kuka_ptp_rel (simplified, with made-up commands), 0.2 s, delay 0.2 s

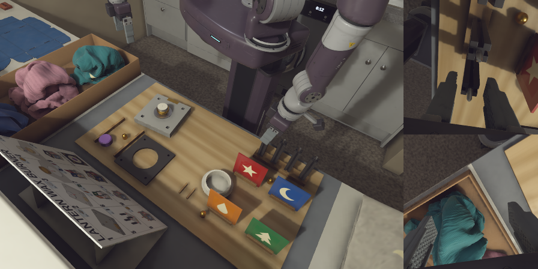R joints 21 25 21 127 -1 7 -21, 312 -288 206, 0 0 -100, 0 100 0, 94. L joints 77 16 60 111 -107 -6 -39, 122 349 129, 6 -18 -98, 94 34 0, 36. Torso joints 822. Base. Camera 595 617 720, -39 -50 -78, -83 56 6

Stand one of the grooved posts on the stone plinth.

L: PTP_REL {A1 -0.10, A2 0.34, A3 -0.04, A4 -0.26, A5 0.05, A6 -0.01, A7 0.05}
